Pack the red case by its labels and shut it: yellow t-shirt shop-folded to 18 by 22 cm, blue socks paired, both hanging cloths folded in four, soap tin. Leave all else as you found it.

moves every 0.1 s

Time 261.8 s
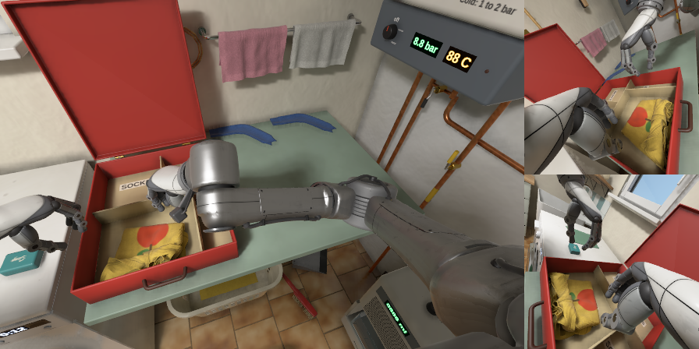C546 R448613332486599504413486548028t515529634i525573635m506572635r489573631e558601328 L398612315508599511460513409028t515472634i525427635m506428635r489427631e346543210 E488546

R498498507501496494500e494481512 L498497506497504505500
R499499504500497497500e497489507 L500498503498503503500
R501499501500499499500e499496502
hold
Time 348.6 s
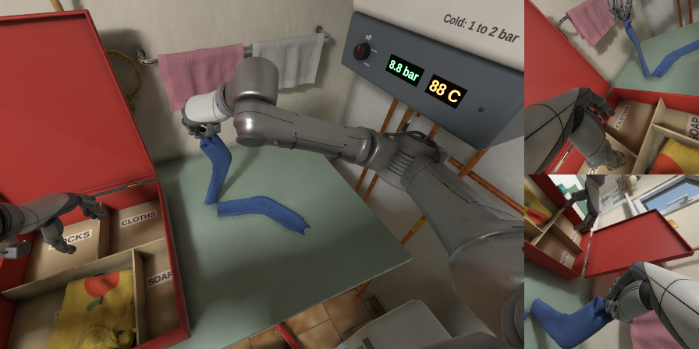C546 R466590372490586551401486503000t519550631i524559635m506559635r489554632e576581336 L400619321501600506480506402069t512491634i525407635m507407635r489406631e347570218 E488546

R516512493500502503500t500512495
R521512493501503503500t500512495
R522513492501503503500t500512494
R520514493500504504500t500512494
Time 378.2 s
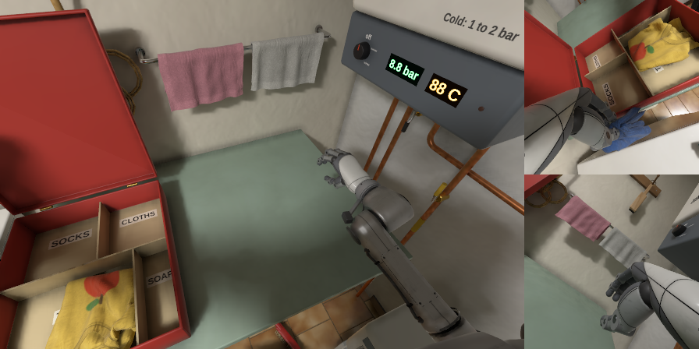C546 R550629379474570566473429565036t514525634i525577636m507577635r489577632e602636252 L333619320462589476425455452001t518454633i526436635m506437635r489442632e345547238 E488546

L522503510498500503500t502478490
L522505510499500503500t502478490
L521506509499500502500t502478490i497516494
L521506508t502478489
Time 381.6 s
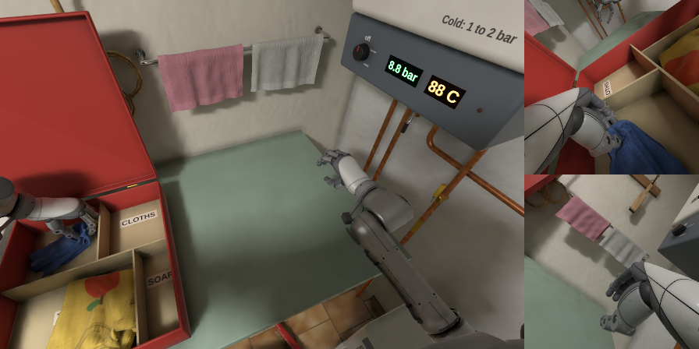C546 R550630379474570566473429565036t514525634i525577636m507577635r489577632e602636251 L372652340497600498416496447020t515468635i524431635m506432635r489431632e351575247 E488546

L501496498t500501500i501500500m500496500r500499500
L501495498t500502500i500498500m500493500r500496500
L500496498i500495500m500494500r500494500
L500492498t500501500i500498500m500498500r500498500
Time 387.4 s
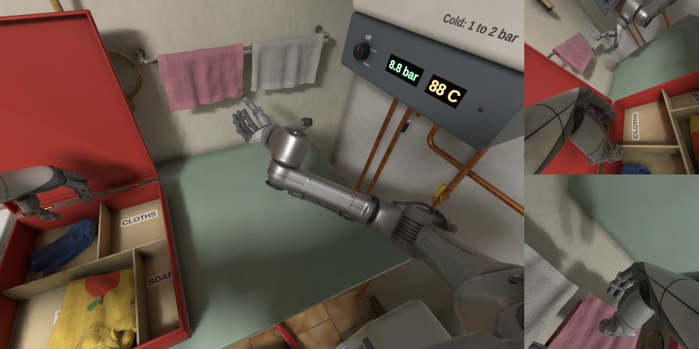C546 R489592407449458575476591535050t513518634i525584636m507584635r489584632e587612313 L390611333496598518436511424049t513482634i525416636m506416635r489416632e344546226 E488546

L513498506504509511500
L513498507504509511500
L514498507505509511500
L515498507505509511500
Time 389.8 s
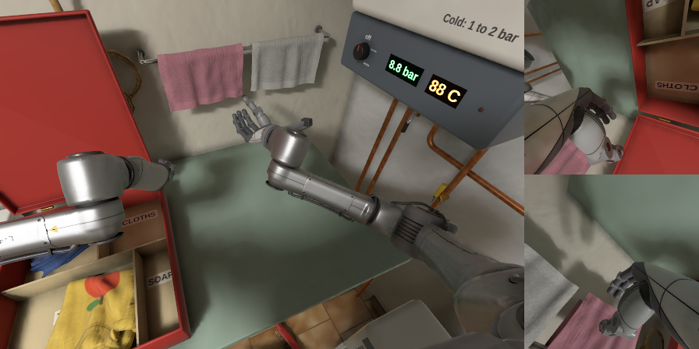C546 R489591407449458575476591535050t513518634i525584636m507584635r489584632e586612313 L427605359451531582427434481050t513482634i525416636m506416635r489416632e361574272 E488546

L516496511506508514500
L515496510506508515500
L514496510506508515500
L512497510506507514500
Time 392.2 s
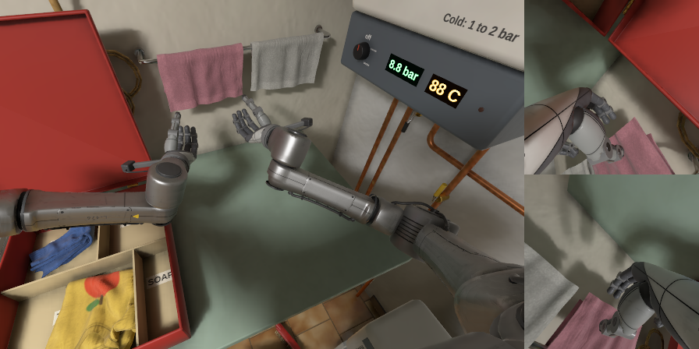C546 R489591407449458575476591535050t513518634i525584636m507584635r489584632e586612313 L445594389496458591502409458050t513482634i525416636m506416635r489416632e378571295 E488546

R498498506 L497497505
R496496513t500497500i500503500m500503500r500504500 L494496512t500503500i500497500m500497500r500497500
R495495516t499493500i500507500m500507500r500507500 L492495515t499507500i500493500m500493500r500493500
R495495515t499493500i500507500m500507500r500508500 L492496514t499507500i500493500m500493500r500492500
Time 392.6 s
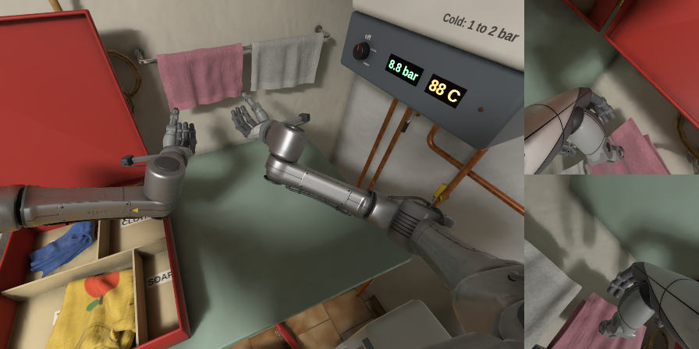C546 R487590412449458575476591535055t513515634i525587636m507587635r489587632e584610316 L443593394496458590502409458055t513485634i525413636m506413635r489413632e378570295 E488546

R495495515 L492495514i500495500m500495500
R495495514 L492495514
R495497514 L493497513
R494498514 L494499513
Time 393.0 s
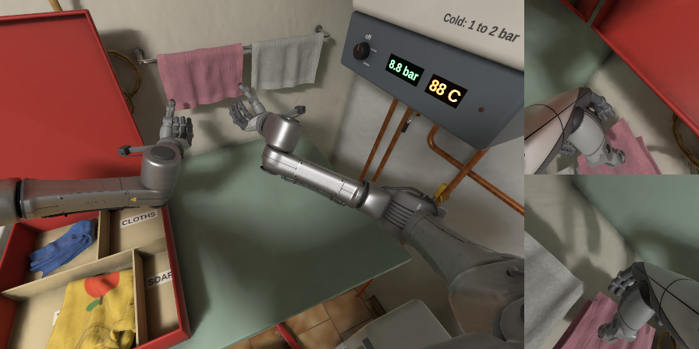C546 R485589419449458575476591535064t512511634i525591636m507591635r488592632e581607319 L439592400496458590502409458064t512489634i525409636m507409635r489408632e379568296 E488546

R494499514 L494499513
R494498514 L494498513
R495499514 L495498513
R494498512 L495498512
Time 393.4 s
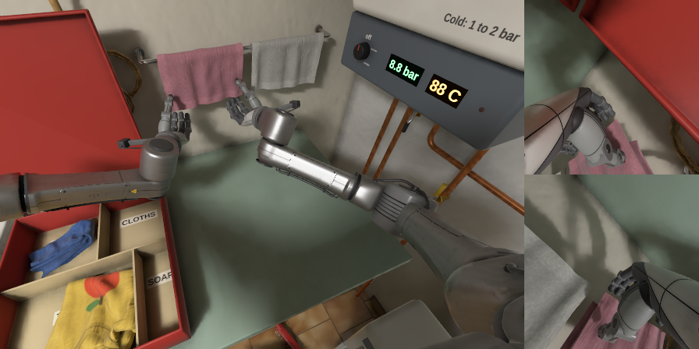C546 R483589426449458575476591535065t512511634i525591636m507591635r488592632e576604323 L437592407496458590502409458065t512489634i525409636m507409635r489408632e380568297 E488546

R497495507 L497495506
R499491501 L499491501
R501489498 L501489498
R501489498 L501489498e500491502
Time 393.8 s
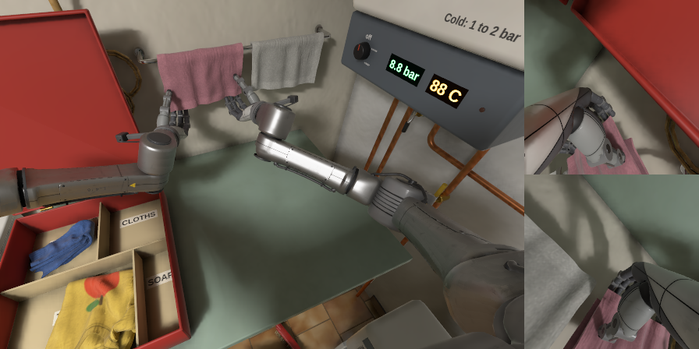C546 R482586427449458575476591535065t512511634i525591636m507591635r488592632e575602325 L436589408496458591502409458065t512489634i525409636m507409635r489408632e380566297 E488546

R501489499 L500489499
R500489498e497497503 L500489499
R501489495 L501490497
R503489492 L502490495
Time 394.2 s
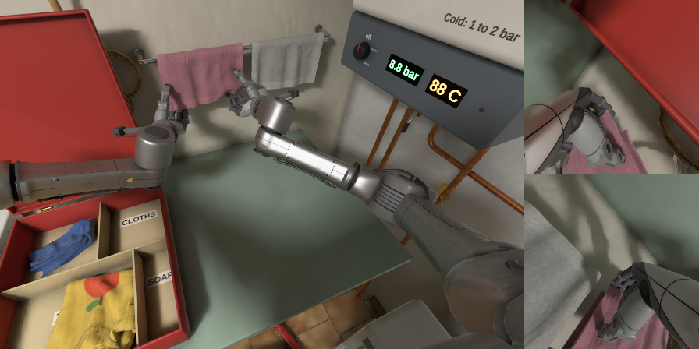C546 R482582427449458575476591534065t512511634i525591636m507591635r488592632e576600325 L436585408496458591502409458065t512489634i525409636m507409635r489408632e379562297 E488546

R503492494 L502492495
hold
hold
hold
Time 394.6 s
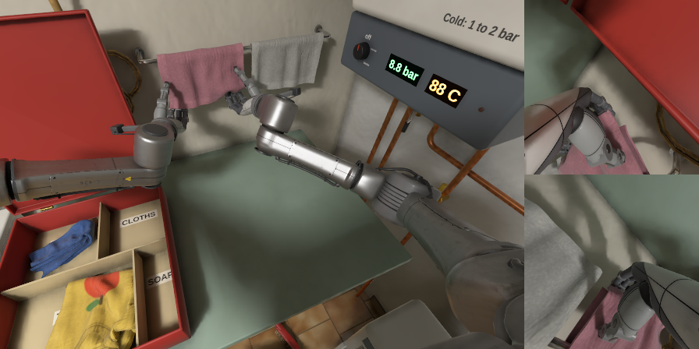C546 R482581426449458575476591534065t512511634i525591636m507591635r488592632e577599326 L436583407496458591502409458065t512489634i525409636m507409635r489408632e379561298 E488546

hold
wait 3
L500499499
hold
Rt500498500i500502500m500502500r500501500
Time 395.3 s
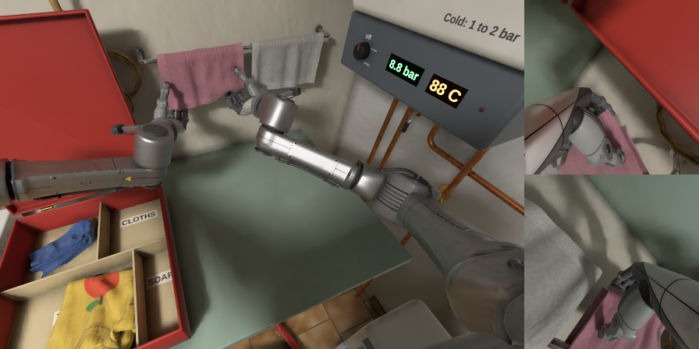C546 R482581426449458575476591535065t512511634i525591636m507591635r488593632e577600326 L436583407496458591502409458065t512489634i525409636m507409635r489408632e379561297 E488546

R501501498t499494499i500506500m500506500r500505500
R501503498t499491499i500509500m500509500r500508500
R501505498r500507500
R501505498
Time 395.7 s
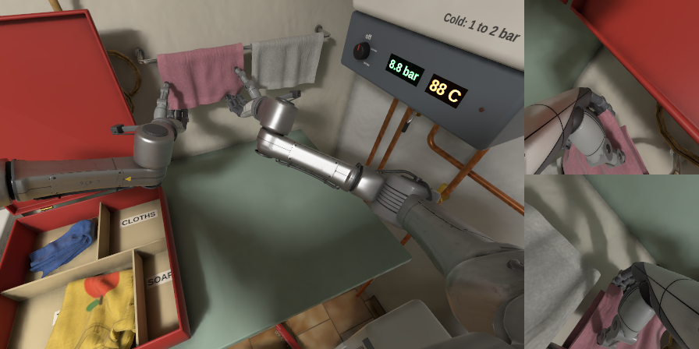C546 R483583426449458575476591535082t511502633i525600636m507600635r488600632e577601325 L436583407496458591502409458065t512489634i525409636m507409635r489408632e379561297 E488546

R501505498
R502505498
R502505498
R501505498
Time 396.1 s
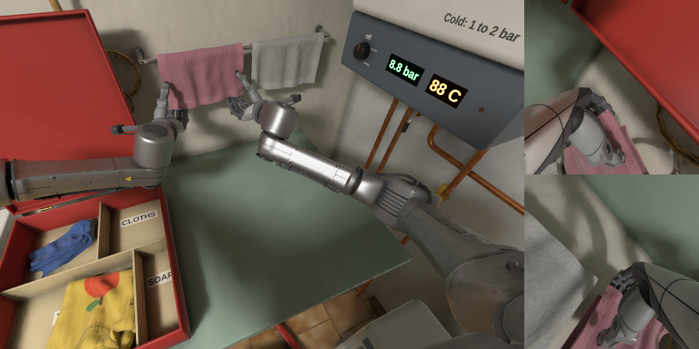C546 R483585425449458575476591535083t511502633i525600636m507600635r488601632e577602324 L436583407496458591502409458065t512489634i525409636m507409635r489408632e379561297 E488546

R499503502
R498500506
R497499507
R497499506
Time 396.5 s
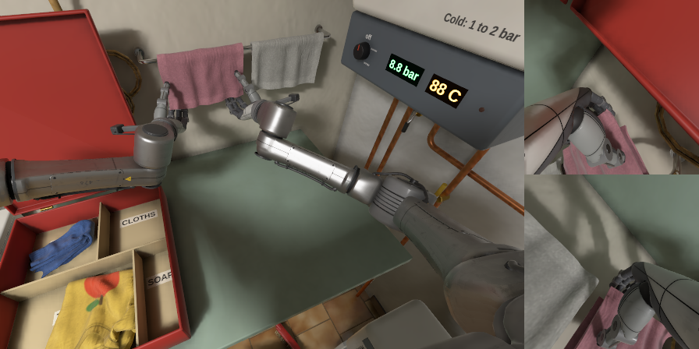C546 R482586428449458575476591535083t511502633i525600636m507600635r488601632e575602325 L436583407496458591502409458065t512489634i525409636m507409635r489408632e379561297 E488546

R499496504
R500491500
R501489499
R501488498
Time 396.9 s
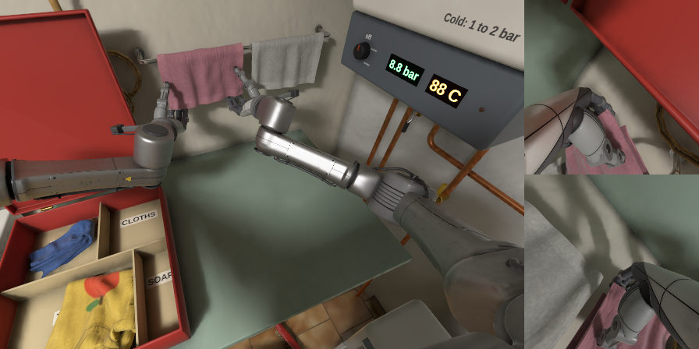C546 R482583429449458575476591535083t511502633i525600636m507600635r488601632e575600326 L436583407496458591502409458065t512489634i525409636m507409635r489408632e379561297 E488546

R500489498
R500490498
R502493497
R503495494
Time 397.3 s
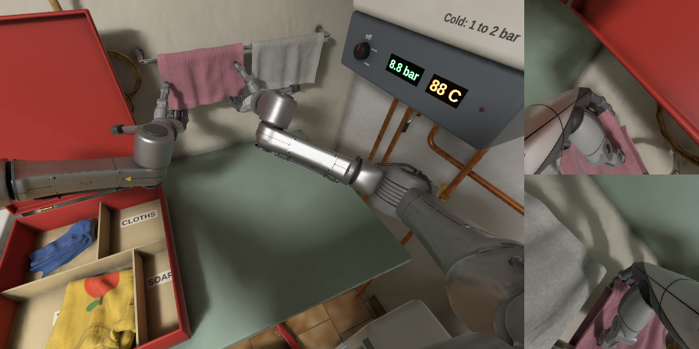C546 R482580428449458575476591534083t511502633i525600636m507600635r488601632e576597327 L436583407496458591502409458065t512489634i525409636m507409635r489408632e379561297 E488546

R503497492
R503497493
R502498495
hold
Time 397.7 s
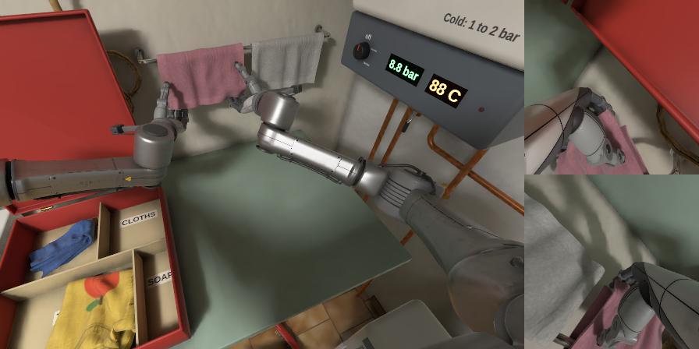C546 R483579426449458575476591534083t511502633i525600636m507600635r488601632e578598327 L436583407496458591502409458065t512489634i525409636m507409635r489408632e379561297 E488546

hold
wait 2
R500500499t500503500i500498500m500497500r500498500
R500501499t500505501i500499500m500499500r500495500
R500502499t501512501i500495500m500497500r500495500
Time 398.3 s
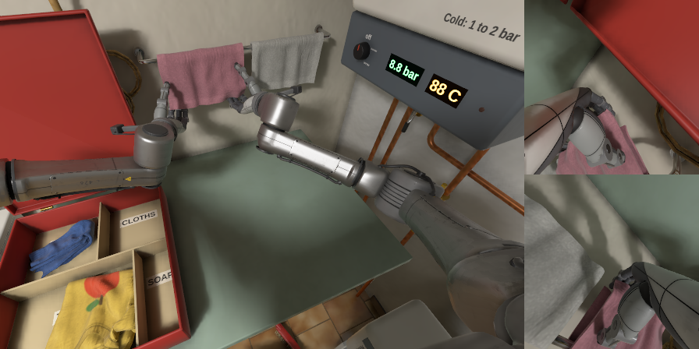C546 R483580426449458575476591535078t511505634i525599636m507599635r488598632e578598326 L436583407496458591502409458065t512489634i525409636m507409635r489408632e379561297 E488546

R500502499t501504500i500498500m500498500r500499500
R500501498t501503500i500496500m500495500r500498500
R500501498t500501500i500496500m500495500r500496500 Lt500499500i500501500m500502500r500502500
R500501498t500503500m500495500 L501500498t500497500m500501500r500505500
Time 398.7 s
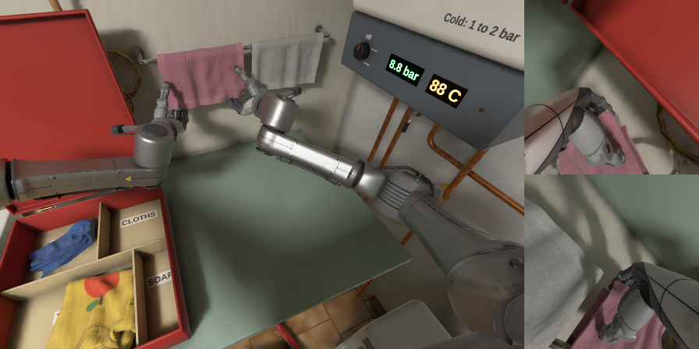C546 R483581426449458575476591535068t512510634i525594636m507594635r488594632e578599326 L436583407496458591502409458064t512489634i525409636m507409635r489408632e379561297 E488546

R500501499t501503500i500496500m500495500r500496500 L501501499t500491499i499505500m500502500r500506500
R500501499t501503500i500496500m500495500r500495500 L501501500t500498500i500502500m500502500r500502500
R500501498t501504500i500496500m500495500r500495500 L500501500t500497500i500505500m500505500r500503500
R500501498i500495500m500495500r500495500 L500502499t500499500i500504500m500505500
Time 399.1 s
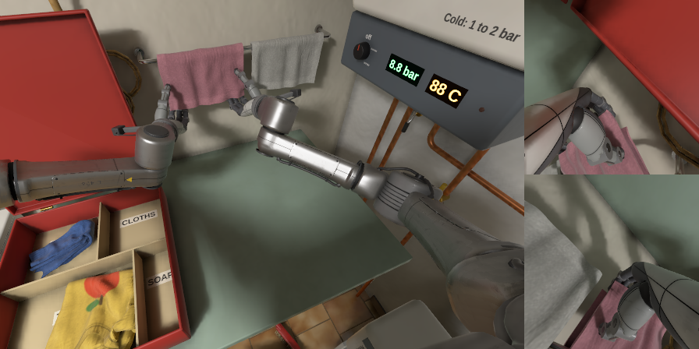C546 R483582426449458575476591534058t513514634i525589636m507588635r489588632e578599326 L436584408496458591502409458055t513484634i525413636m506413635r489413632e379562297 E488546

R500501498t501504500i500495500m500495500r500495500 L500502499t500496500i500502500m500500499r500504500
R500501499t501504500i500495500m500495500r500495500 L500502500t500500499i500501500m500501500r500501500
R500501499i500495500m500495500r500495500 L500501500t500498500i500504500m500504500r500504500
R500501499t501504500i500495500m500495500r500495500 L500501500t501496500i500505500m500504501r500505500
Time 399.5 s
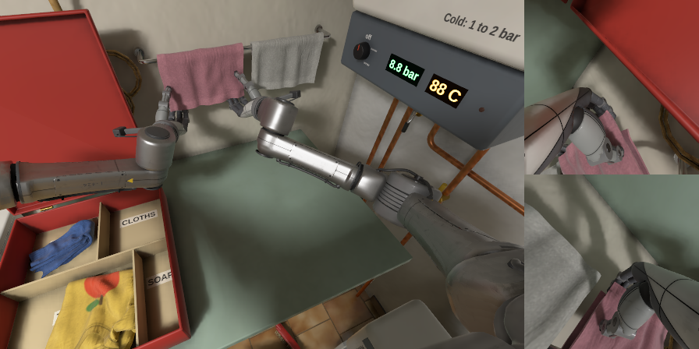C546 R483583426449458575476591534048t513518634i525583636m507582635r489582632e577600325 L436585408496458591502409458050t513482634i525417636m506416635r489417632e380563298 E488546

R500501499t501504500i500495500m500495500r500495500 L501502500i500505500m500505500r500505500
R500501499i500494500m500496500r500496500e495504498 L501502500t501496500i500506500m500505500r500505500
R500502499t501504500i500494500m500496500r500495500 L500502499t501496500i500506500m500505500r500505500
R500502500t501504500i500495500m500496500 L500502499i500505500m500505500
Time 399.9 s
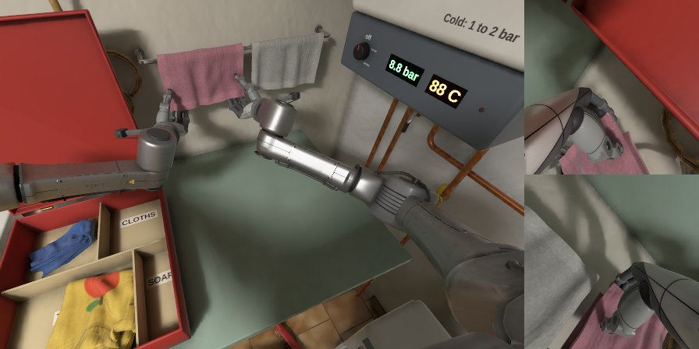C546 R482584426449458575476591535037t514523634i525576636m507576635r489577632e576601325 L436587408496458591502409458038t514477634i525424636m506422635r489423632e380564298 E488546

R500501500i500495500m500496500r500495500 L501502500t501496500i500505500m500505500r500505500
R500501500t501504500i500496500m500496500 L501501500t501496500i500504500m500505500
R500502500t501504500i500496500m500496500r500495500 L501501500t501496500i500505500m500505500r500505500
R500502499t501504500i500496500m500496500 L500502500t501496500m500505500
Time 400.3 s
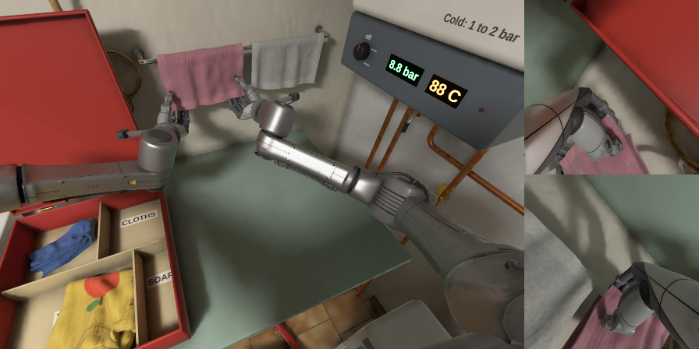C546 R482585427449458575476591535028t515528634i525571636m507571635r489571632e576602325 L437588409496458591502409458027t515472634i525429636m506428635r489429632e380565298 E488546

R500502499t501504500i500496500m500495500r500495500 L500502499t501496500i500504500m500505500r500504500
R500502500t501504500i500496500m500496500 L500501499t501496500i500504500m500505500r500504500
R499501500t501504500i500496500m500495500r500495500 L501501500t501496500i500505500m500505500r500505500
R499501500t501504500i500496500 L501502500t501496500m500504500r500504500
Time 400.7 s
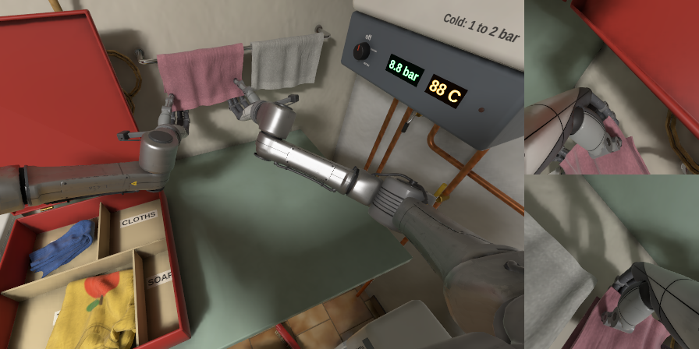C546 R482586427449458575476591535018t516532634i525566636m507566635r489566632e575602324 L437589409496458591502409458017t516468634i525435636m506434635r489434632e381566298 E488546

R500502500t501504500i500495500m500496500r500496500 L501502500t501496500i500504500m500504500r500504500
R500502500t501504500m500496500r500496500 L500501500t501496500i500504500m500504500r500504500
R500501499t501504500i500495500m500495500r500495500 L500501500t501496500i500505500m500505500r500505500
R500501499t501504501i500494500m500495500r500494500 L500501499t501496501i500506500m500505500r500506500
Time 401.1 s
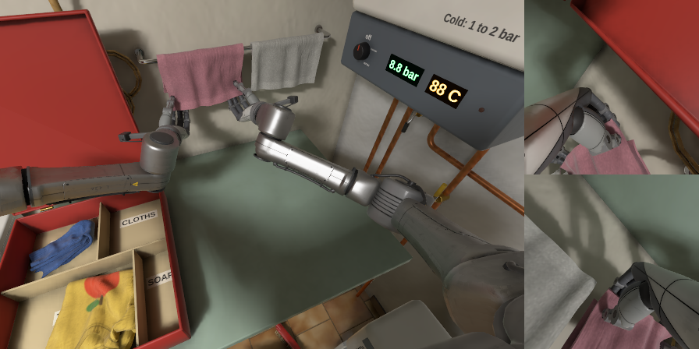C546 R481587427449458575476591535008t516537634i525561636m507561635r489561632e575603324 L437590410496458591502409458007t516463634i525439636m506439636r489439632e381566298 E488546

R500501500i500494500m500495500r500494499 L500501499t501496501i500506500m500505500r500506500
R500501500t501504500i500493499m500495500r500494499 L500501499t501496500i500507499m500505500r500506500
Rt501507500i500493499m500494500r500494500 Lt501493500i500507499m500506500r500506500
Rm500494499 Lt501493500m500506500r500505499
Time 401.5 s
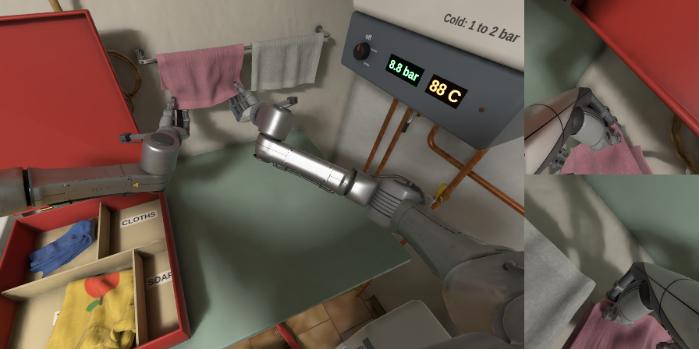C546 R481588428449458575476591535002t516538636i526555636m507556637r489554632e574603324 L437591410496458591502409458000t517461636i526445636m506444636r489446632e381567298 E488546

Rt501505499i499497499m500496499r500497500 Lt501492499
Rt502515495i498492497m499493497 Lt502487496i498507497m500506497
Rt503524492i496488495m499491496 Lt503477492i497511495m499509495
Rt504530489i496486494m499490495 Lt504470489i496514494m499510495
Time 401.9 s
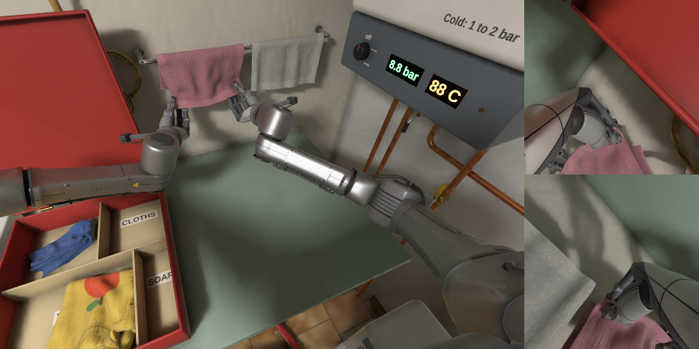C546 R481588428449458575476591535000t516538636i525553635m507554636r489552631e574603324 L437591410496458591502409458000t516461636i526448635m507446637r489448631e381567298 E488546

Rt504530489 Lt504470489m499510495
Rt504529489 Lt504471489
Rt504529489i495488495 Lt504471489
Rt504529489 Lt504471489
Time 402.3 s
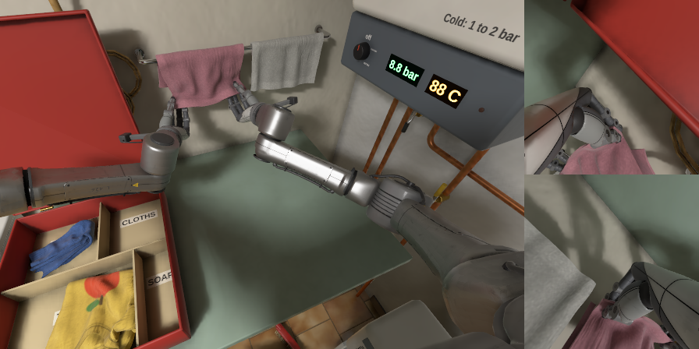C546 R481588428449458575476591535000t516538636i526552635m507554636r489552631e574603324 L437591410496458591502409458000t517460636i527449634m507445637r489448631e381567298 E488546

Rt504529489 Lt504471489
Rt504529489 Lt504471489
Rt504529489 Lt504471489
Rt504529489 Lt504471489
Rt504528489 Lt504471489
Rt504528489 Lt504471489
Rt504528489e491509496 Lt504471489
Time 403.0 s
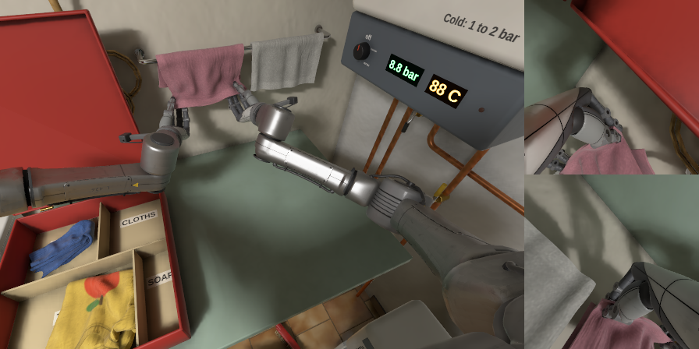C546 R481588428449458575476591535000t516539636i525552635m507554636r489552631e574603324 L437591410496458591502409458000t517460636i527449634m507445637r489448631e381567298 E488546

R500498498t504528489e484516491 Lt504471489
Rt504528489e480519489 Lt504471489
Rt504528489e481516490 Lt504471489
Rt504528489 L501499499t504471489
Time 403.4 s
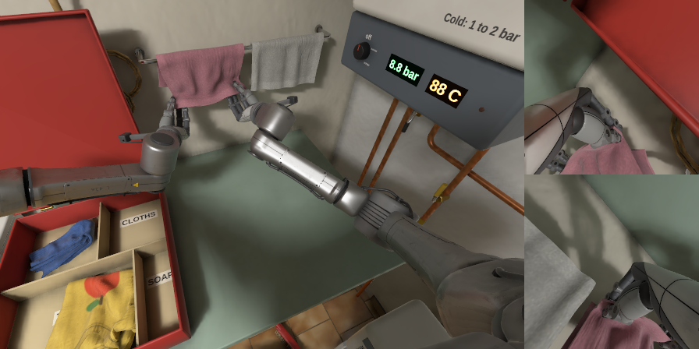C546 R481588428448458575476591534000t516539636i525552635m507554636r489552631e568610320 L437591410496458591502409458000t517460636i527449634m507445637r489448631e382567298 E488546

R501500499t504528489 Lt504471489
Rt504528489 Lt504471489
Rt504528489 Lt504471489
Rt504528489 Lt504471489
Rt504528489 Lt504471489
R502498496t504534486i495484493m499489495 L501498496t504466486i493513494m499512494
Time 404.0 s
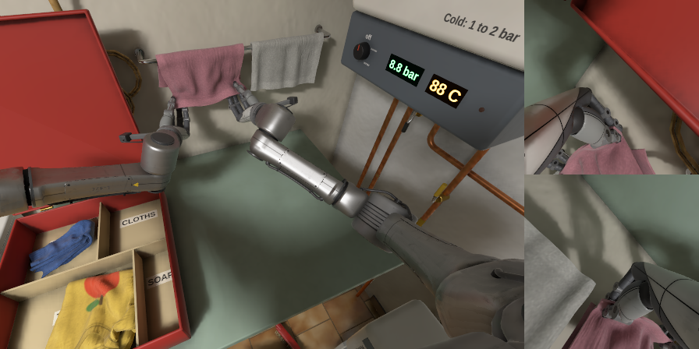C546 R481588428449458575476591535000t516539636i525552635m507554636r489552631e567611319 L437591410496458591502409458000t517460636i527449634m507445637r489448631e382567298 E488546

R506495488498500499500t505537484i494482492m499488494 L505496488497500499500t505463483i493515493m499513493
R509493480495500498500t505538483 L508493480495500498500t505462483
R511492476494500498500t505538483e517497499 L510491477495500498500t505463483
R511494476494500498500t505538483e516498498 L510492477495500498500t505463483i494516492
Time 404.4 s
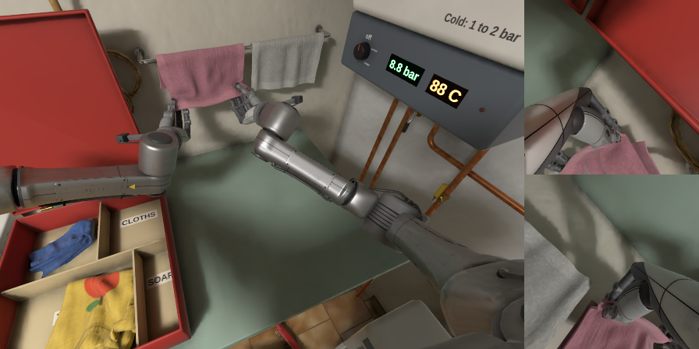C546 R484586421448464577478593529000t516539636i527552635m509554637r489552631e573610319 L439589403495463593500407463000t517459636i525450634m509446637r489448631e379564297 E488546

R511495477494500497500t505538483i493483492e516496499 L509494478495500498500t505463483
R511495477494500497500t505538483e516495500 L509494478495501497500t505463483
R511495477494501497500t505538483e514495500 L510493478494501497500t505463483
R511495477493501497500t505537483e512495501 L510493478493501497500t505463483
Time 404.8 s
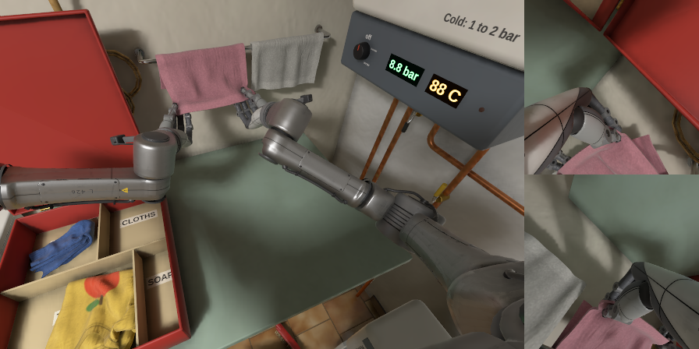C546 R489585411447473581482596521000t516539636i526552635m509554637r489552631e581609318 L443587394495471596496404471000t517459636i525449635m509445637r489448631e376559296 E488546

R511495477492502497500t505537483 L511493478492501497500t505463483
R511496477492502497500t505537483 L510494479492502497500t505463483
R510496479493502497500t505537483 L510494481492502497500t505463483
R509497481493502497500t505537483 L509495483493502497500t505463483
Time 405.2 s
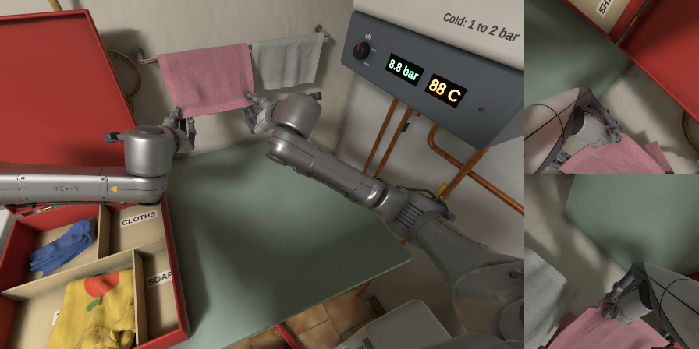C546 R493584402449484584487599510000t517539636i526552635m509554637r489552631e585607318 L447585386497483599491402483000t517459636i525449635m509445637r489448631e375554295 E488546

R508497485494501498500t505537483 L507495486495501497500t505463483
R506497489496501499500t505537483 L505496490496501498500t505463483
R503498494t505537483 L503498494t505463483
Rt505537483 Lt505463483
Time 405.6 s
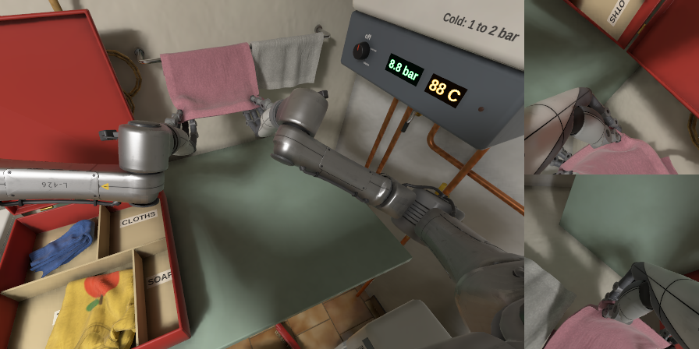C546 R496584398450490586489599505000t517539636i526552635m509554637r489552631e587605319 L449584382498489599489401489000t517459636i525449635m509445637r489448631e374551295 E488546

Rt505537483 Lt505463483
Rt505537483 Lt505463483
Rt505537483 Lt505463483
Rt505537483 Lt505463483
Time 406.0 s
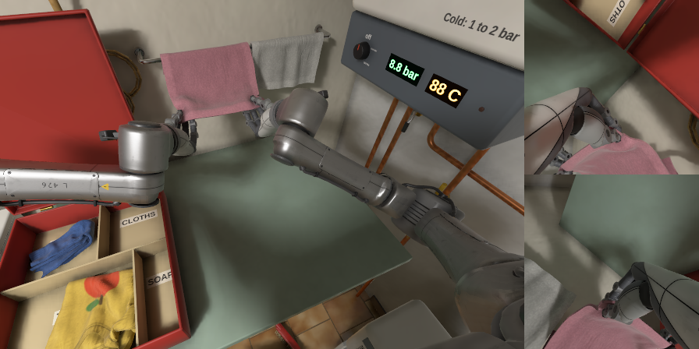C546 R496584398450490586489599504000t517539636i526552635m509554637r489552631e587605319 L449584382498489599489401489000t517459636i525449635m509445637r489448631e374551294 E488546

Rt505537483 Lt505463483
Rt505537483 Lt505463483
Rt505537483 Lt505463483
Rt505537483 Lt505463483
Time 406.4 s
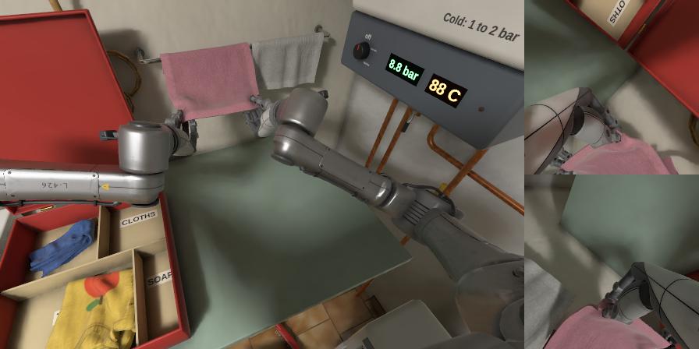C546 R496584398450490586489599504000t517539636i526552635m509554637r489552631e587605319 L449584382498489599489401489000t517459636i525449635m509445637r489448631e374551294 E488546

Rt505537483 Lt505463483
Rt505537483 Lt505463483
Rt505537483 Lt505463483
Rt505537483 Lt505463483
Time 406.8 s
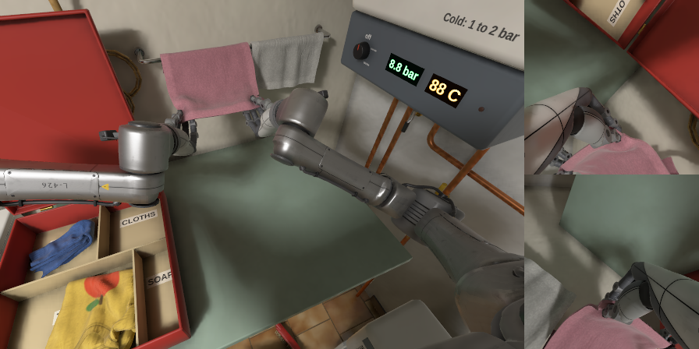C546 R496584398450490586489599504000t517539636i526552635m509554637r489552631e587605319 L449585382498489599489401489000t517459636i525449635m509445637r489448631e374551294 E488546

Rt505537483 Lt505463483
Rt505537483 Lt505463483
Rt505537483 Lt505463483
Rt505537483 Lt505463483
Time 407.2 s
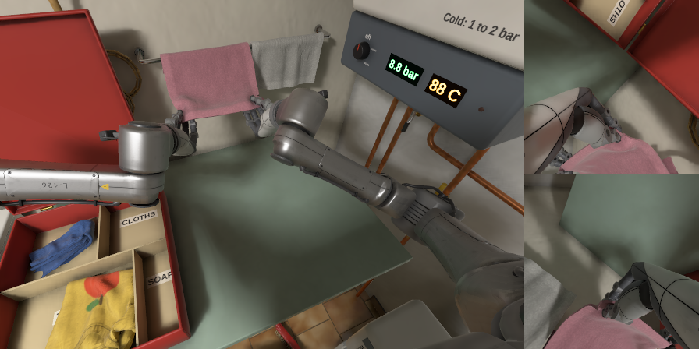C546 R496584398450490586489599504000t517539636i526552635m509554637r489552631e587605319 L449584382498489599489401489000t517459636i525449635m509445637r489448631e374551294 E488546

Rt505537483 Lt505463483
Rt505537483 Lt505463483
Rt505537483 Lt505463483
Rt505537483 Lt505463483
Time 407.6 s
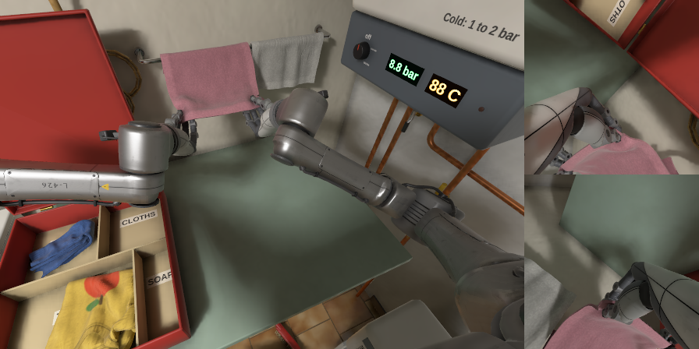C546 R496584398450490586489599504000t517539636i526552635m509554637r489552631e587605319 L449584382498489599489401489000t517459636i525449635m509445637r489448631e374551294 E488546

R501499496499500499500t505537483 L501499497499500500500t505463483
R503499489497500498500t505537483e499500500 L504498491497500499500t505463483
R505498482495500498500t505537483 L506497485495500498500t505463483
R506498479494501498500t505537483 L507497482494501498500t505463483
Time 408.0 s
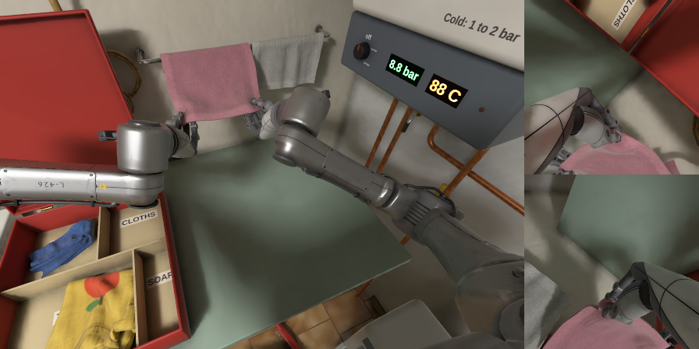C546 R497584394450495586491600500000t517539636i526552635m509554637r489552631e588605318 L451585378498493600487401493000t517459636i525449635m509445637r489448631e374550294 E488546

R507498479494501498500t505537483 L508497482494501498500t505463483
R507498480493501498500t505537483 L507497482494500498500t505463483e500490500
R507498481493501498500t505537483 L507498483494500498500t505463483e501489501
R507499481493501497500t505537483 L507498483493501497500t505463483
